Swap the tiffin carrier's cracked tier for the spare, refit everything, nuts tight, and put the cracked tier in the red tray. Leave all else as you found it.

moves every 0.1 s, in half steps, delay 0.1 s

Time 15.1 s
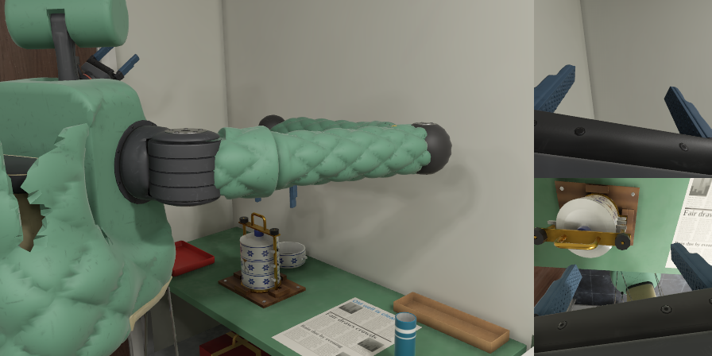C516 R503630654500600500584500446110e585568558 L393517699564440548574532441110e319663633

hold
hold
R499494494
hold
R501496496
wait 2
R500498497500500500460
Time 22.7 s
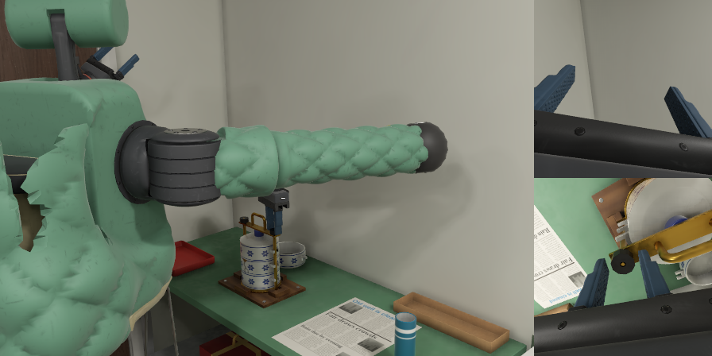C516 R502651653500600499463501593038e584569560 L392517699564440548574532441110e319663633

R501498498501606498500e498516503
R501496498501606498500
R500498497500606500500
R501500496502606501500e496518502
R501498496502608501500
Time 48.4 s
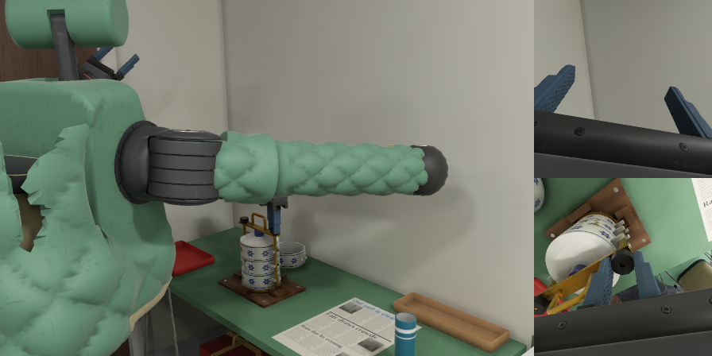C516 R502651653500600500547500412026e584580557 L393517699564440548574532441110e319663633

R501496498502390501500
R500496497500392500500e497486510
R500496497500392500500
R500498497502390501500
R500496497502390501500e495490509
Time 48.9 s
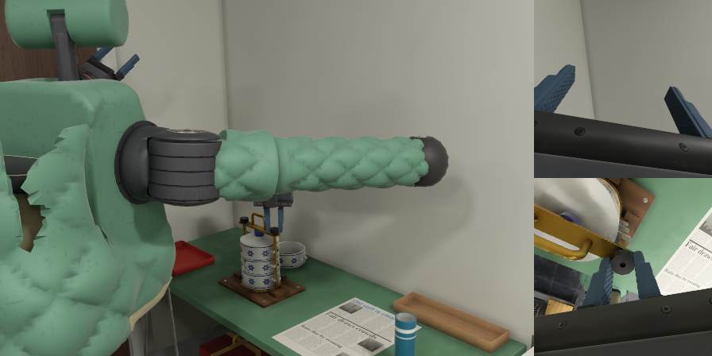C516 R502651652500600500600500494026e584576558 L393517699564440548574532441110e319663633

R498496499500388500500
R498496499500390500500
R498496499499390502500e496488512
R498496499499390502500
R500498497500390500500
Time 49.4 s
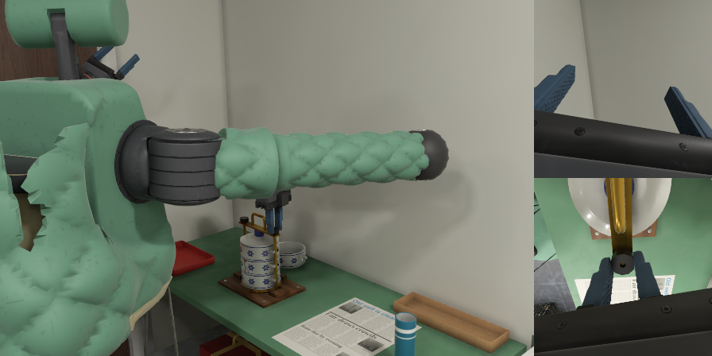C516 R502651652500600500556500583026e584572559 L393517699564440547574532441110e319663633

R500496497500392500500
R498496496499390502500e494492511
R498496496500392500500
R498496496500422500500
R500494497
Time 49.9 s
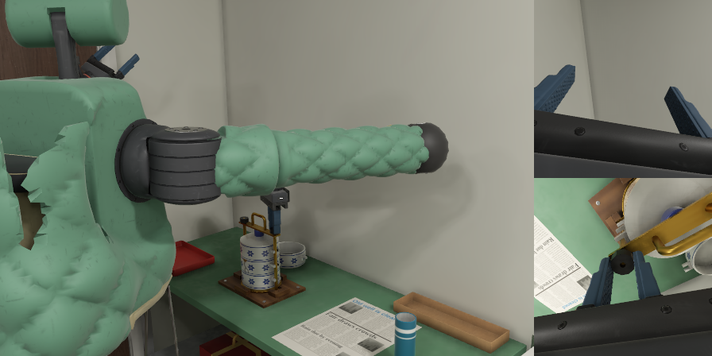C516 R502650653500600500456500590026e584569560 L393517699564440547574532441110e318662633

R500492497499494502500
hold
R500498497500500500500
hold
hold
R500486497
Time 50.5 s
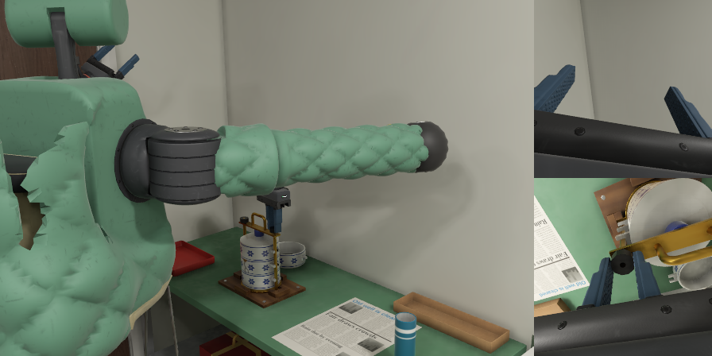C516 R502650653500600500444500583026e584568560 L392517699564440548574532441110e318662633

R501470496
R510462493500506500500e504484495
R523464490500516500500e507482488 Le504502508
R534482486500526500500
R539506485500532500500
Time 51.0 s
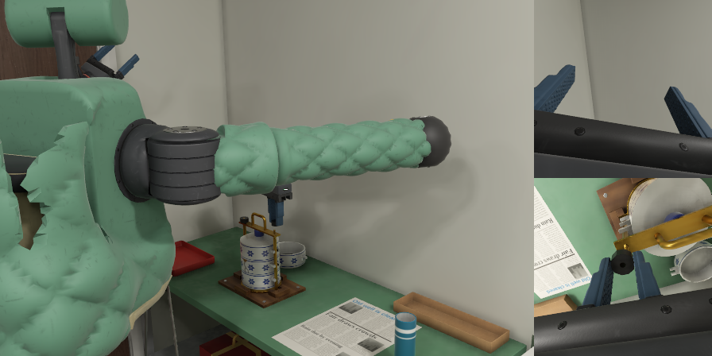C516 R504643652500600500449500586026e585564557 L392517699564440547574532441110e319663633

R541524486500536500500
R537536485500536500500
R534542486500536500500
R533540487501536498500
R531540486501538498500
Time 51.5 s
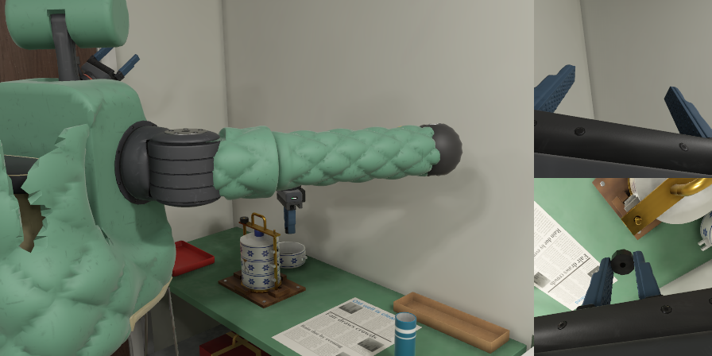C516 R514650649500600499479500598026e589568550 L393517699564440548574532441110e319663633

R530540488500536500500
R533542487500536500500e504522485
R533542487500536500500e502518491
R533540487500536500500
R531540486500536500500
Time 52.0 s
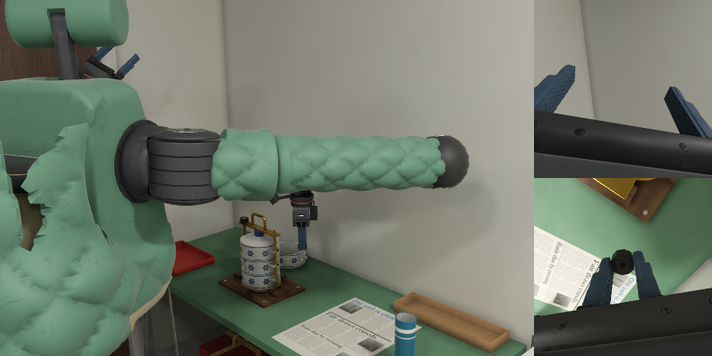C516 R523662646500600499514501599026e590574544 L393517699564440547574532441110e319663633

R531538486501536498500
R531540486501536498500
R531540489502534501500
R530540488500534500500
R531540489501536498500
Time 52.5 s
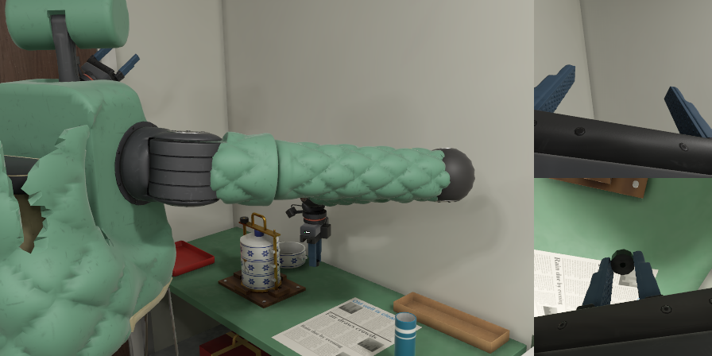C516 R532674643500600500547501589026e592580538 L393517699564440547574532441110e319663634

R531540489501536498500
R533540487500536500500
R530540488500536500500e497518498
R529546489500534500500
R523554490501526498500
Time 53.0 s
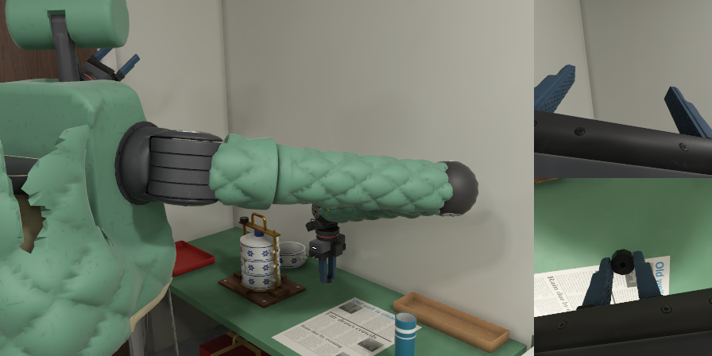C516 R541686640500600499574500567026e592585534 L393517699564440548574532441110e319663634

R515558491501518498500
R504548498
R498534499
R497520498
R498510496
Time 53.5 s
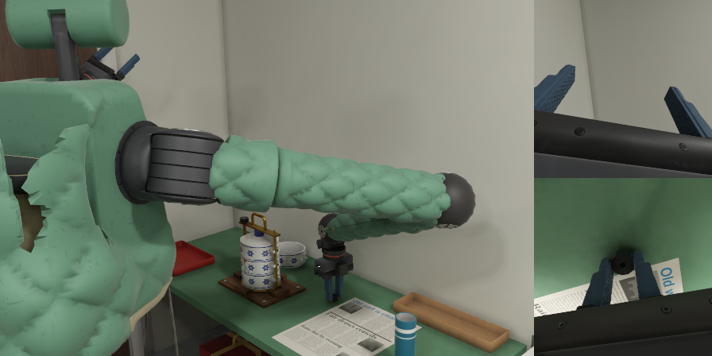C516 R544700639500600500582500557026e591591534 L393517699564440548574532441110e319663633

hold
hold
hold
R498500499499500502512
hold
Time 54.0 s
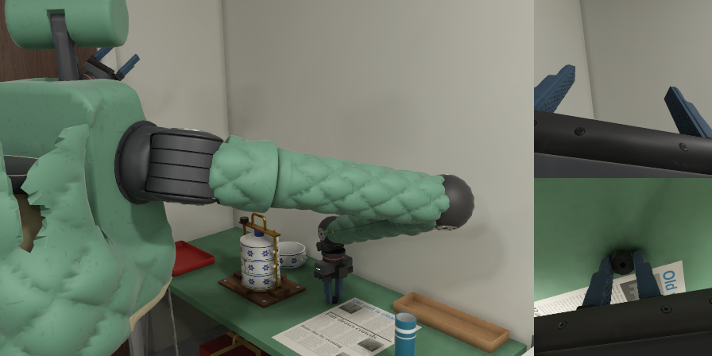C516 R544701639500600500582500557026e591592534 L393517699564440548574532441110e319663633

hold
hold
R501496498
R500478497
R498456499
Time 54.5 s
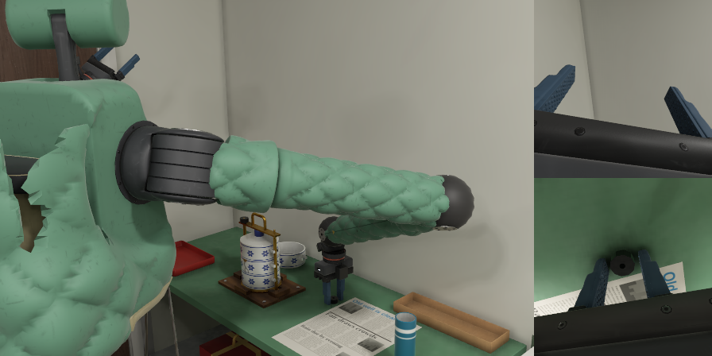C516 R544702639500600499582501557038e590592534 L393517699564440548574532441110e319663633

R490434507501506498500e502474514
R477416520500512500500
R465408536500520500500
R452412546500528500500
R447414550500532500500
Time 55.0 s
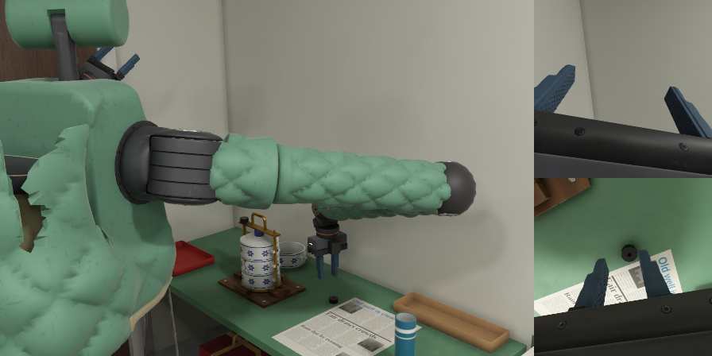C516 R539682645500600500589500546038e591585536 L393517699564440548574532441110e319663633

R448414548500532500500
R448414548500532500500e480474565
R447414550500532500500
R447412550500530500500
R447414550500530500500
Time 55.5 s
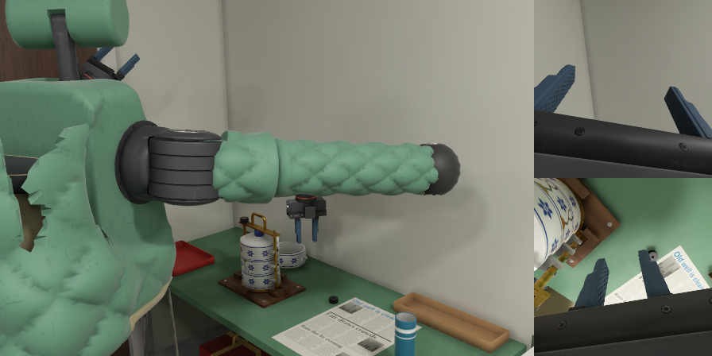C516 R525659658500600500598500518038e588578550 L393517699564440548574532441110e319663633

R445414551500532500500
R445420549500534500500
R436426547500536500500
R427438542500536500500e457480576
R417458539500536500500e453488575
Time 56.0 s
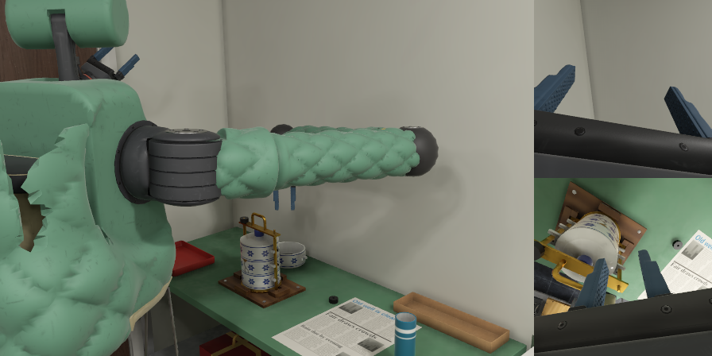C516 R508638672500600500599500486038e580572566 L393517699564440548574532441110e319663633

R410478532500538500500e448500574 Le502498501
R405498523500536500500
R408516515500532500500
R424518510502526501500
R445520503502520501500
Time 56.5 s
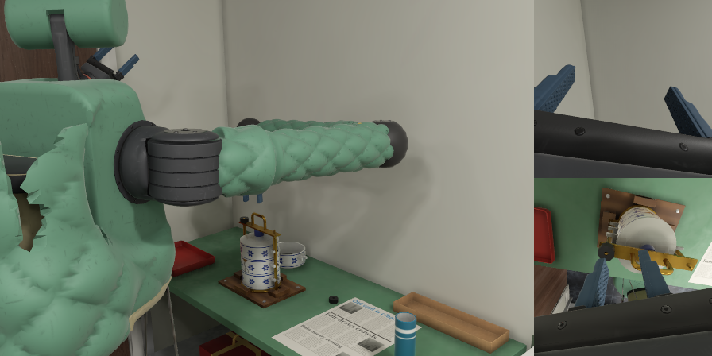C516 R483637680500600499589500454038e568571584 L392518699564440548574532441110e319663633

R471510498500510500500
R491502495
hold
hold
R501516498
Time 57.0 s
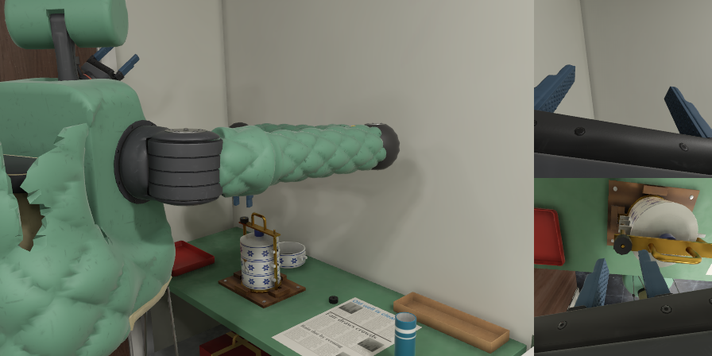C516 R478639680500600499586500448038e564573588 L393517699564440548574532441110e319663634

R501534498500502500500
R501542498
R501540498
R502532497503500500500
R502524497
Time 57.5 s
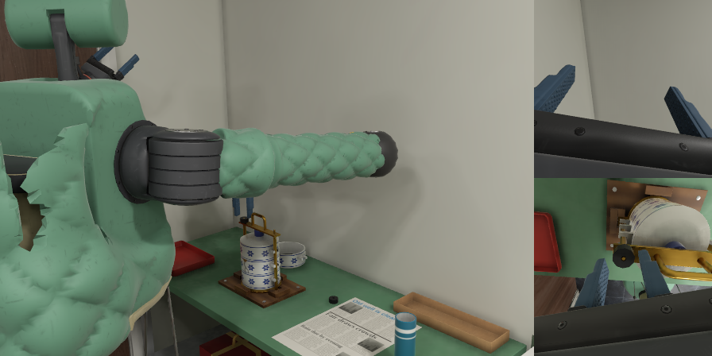C516 R478649681500600499585500448038e563578588 L392518699564440548574532441110e319663633

R501512496
hold
hold
R501498498500500500462
hold
hold
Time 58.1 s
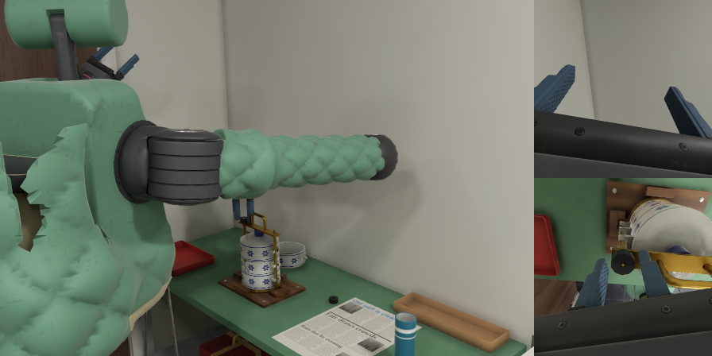C516 R478652681500600500585500448038e563580588 L392517699564440548574532441110e319663633

R501496496
R501496496500494500500
R501496496500458500500
R501496496500418500500e491492511
R501496496500402500500
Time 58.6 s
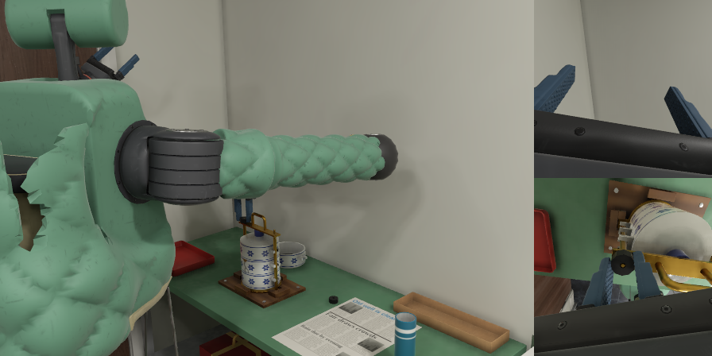C516 R478652681500600500591500460026e563580588 L392518699564440548574532441110e319663633

R501496496500398500500
R501496496500398500500
R501496496500400500500e491490511
R501496496500398500500
R501496496500398500500
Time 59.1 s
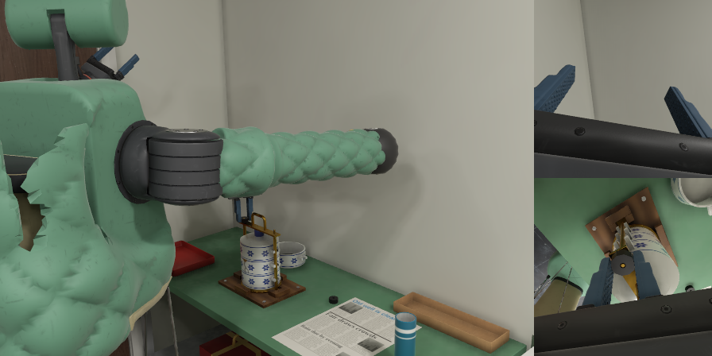C516 R478652681500600500587500550026e563576589 L392518699564440548574532441110e319663633

R501496496500398500500
R501496496500398500500
R501496496500400500500
R500496497500400500500e493490510
R500496497500400500500
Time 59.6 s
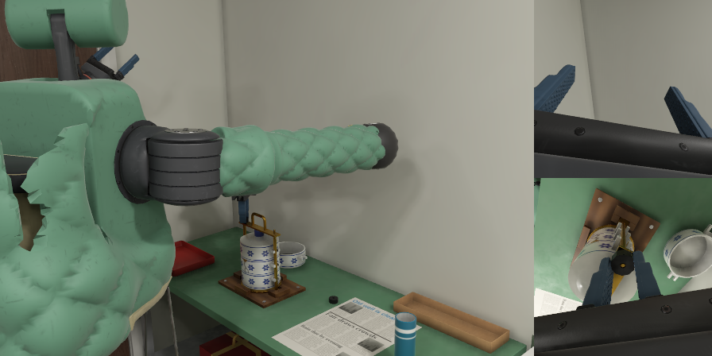C516 R478651681500600500508500600026e563573589 L392518699564440548574532441110e319663633

R500496497500398500500
R501496496500398500500
R501496496500398500500
R501496496500398500500
R501496496500398500500
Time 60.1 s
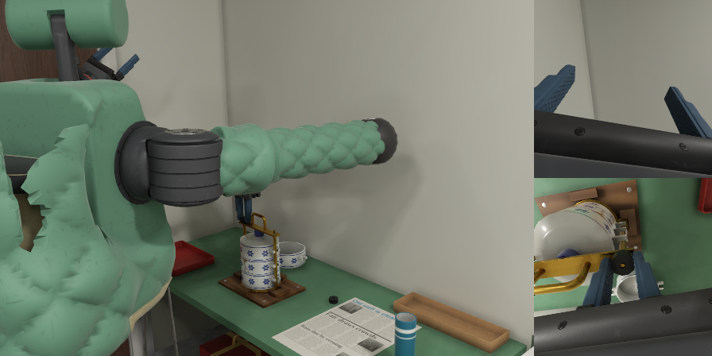C516 R478651681500600500423500564026e563570590 L392518699564440548574532441110e319663634

R501496496500400500500e489496511
R500496497500400500500 Le496498499
R500496497500400500500
R501496496500406500500e494496508
R501496496500440500500 Le500498503
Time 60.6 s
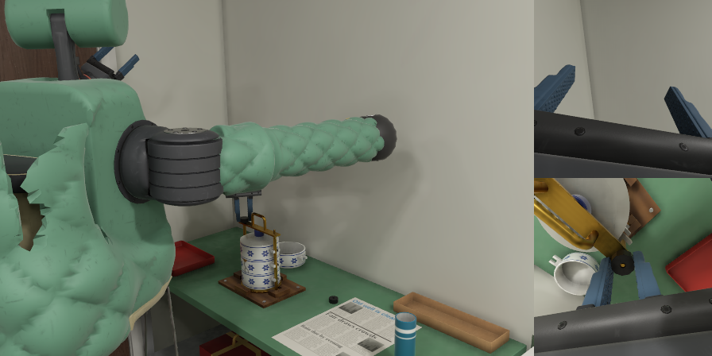C516 R478651681500600500403500475026e562569590 L392518699564440548574532441110e319663633

R501496496500478500500
hold
hold
R501496496500500500512
hold
